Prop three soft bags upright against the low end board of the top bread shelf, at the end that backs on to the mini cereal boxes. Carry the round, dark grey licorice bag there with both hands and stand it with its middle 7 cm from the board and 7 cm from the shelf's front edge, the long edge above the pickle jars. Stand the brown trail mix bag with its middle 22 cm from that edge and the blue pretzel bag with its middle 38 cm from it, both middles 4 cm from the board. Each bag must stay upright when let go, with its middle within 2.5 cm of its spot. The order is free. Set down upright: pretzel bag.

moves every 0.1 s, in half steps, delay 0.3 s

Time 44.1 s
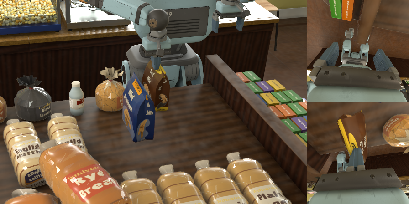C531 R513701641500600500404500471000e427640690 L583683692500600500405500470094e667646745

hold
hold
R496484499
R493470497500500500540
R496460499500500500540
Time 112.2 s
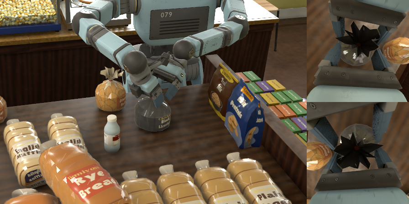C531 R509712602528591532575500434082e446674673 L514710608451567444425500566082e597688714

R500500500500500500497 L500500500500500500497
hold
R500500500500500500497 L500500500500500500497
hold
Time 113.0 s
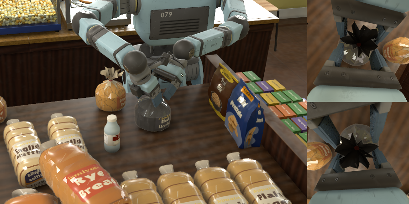C531 R509712602528591532575500434070e446674673 L514710608451567444425500566070e597688714

R500500498500500500497 L500500500500500500497
hold
R502502500500500500497 L500500500500500500497
hold
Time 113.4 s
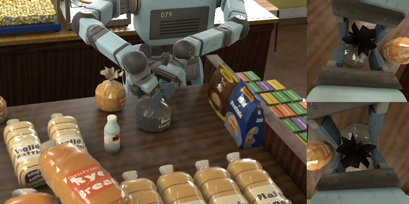C531 R509712602528591532575500434064e446674674 L514710608451567444425500566064e597688714

R500500500500500500497 L500500500500500500497
hold
R500500500500500500497 L500502500500500500497
hold
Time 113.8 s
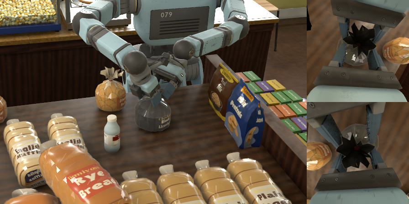C531 R509712601528591532575500434059e446674673 L514710608451567444425500566058e597688714

R500500500500500500497 L500500500500500500497
hold
R500500500500500500497 L500500500500500500497
hold
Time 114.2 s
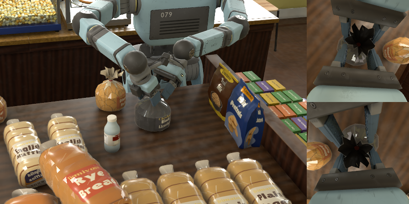C531 R509712601528591532575500434053e446674673 L514710608451567444425500566053e597688714

R500500500500500500497 L500500500502500500497
hold
R500500500500500500497 L498500500500500500497
hold
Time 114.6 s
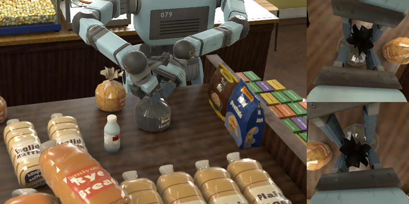C531 R509712602528591532575500434048e446674673 L514710608451567444425500566047e597688714

R500500500500500500497 L500500500500500500497
hold
R500500500500500500497 L500500500500502500497
hold
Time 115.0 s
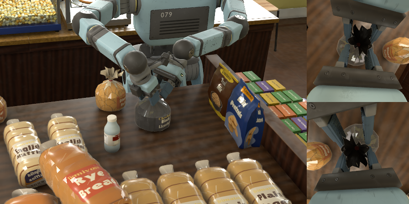C531 R509712602528591532575500434044e446674673 L514710608451567444425500566042e597688714

R500500500500500500497 L500500500500500500497
hold
R500498500500500500497 L500500500500500500497
hold
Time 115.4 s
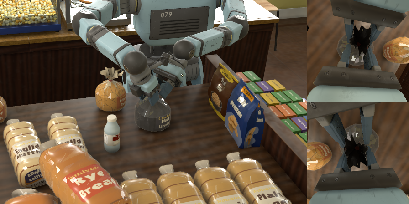C531 R509712602528591532575500434039e446674673 L514710608451567445425500566036e597688714

R500498500500500500497 L500500500500500500497
hold
R500500500500500500497 L500500500500500500497
hold
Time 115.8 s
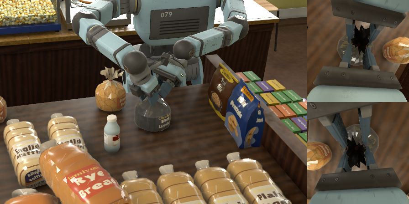C531 R509712602528591532575500434035e446674673 L514710608451567445425500566031e597688714

R500500500500500500497 L500500500500500500497
hold
R500498500500500500497 L500500500500500500497
hold
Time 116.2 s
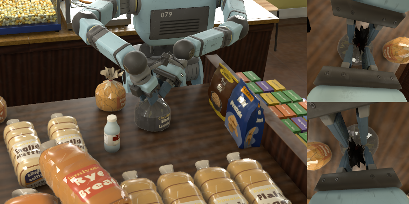C531 R509712602528591532575500434031e446674673 L514710608451567445425500566025e597688714

R500500500500500500497 L500500500500500500497
R500500500
R500500500500500500497 L500500500500500500497
hold
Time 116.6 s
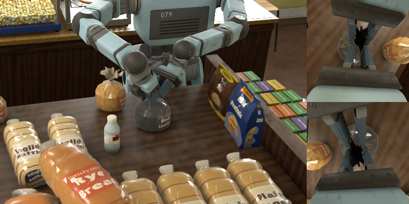C531 R509712601528590532575500434027e446674673 L514710608451567445425500566020e597688714

R500500500498500500497 L500500500500500500497
hold
R500498500500500500497 L500500500500500500497
hold
